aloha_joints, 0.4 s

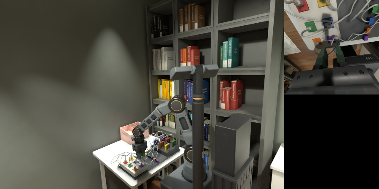R joints -27 11 122 0 48 27, 385 164 125, -2 0 -100, -1 -100 0, 25. Torso joints 400. Base. Camera -434 832 762, 74 -65 -18, -67 -74 -6
[-0.466, 0.189, 2.126, 0.006, 0.842, 0.470, 0.27, 0.400, 0.000, 0.000, 0.000]

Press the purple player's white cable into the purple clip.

[-0.393, 0.012, 2.176, 0.003, 0.969, 0.398, 0.27, 0.400, 0.000, 0.000, 0.000]
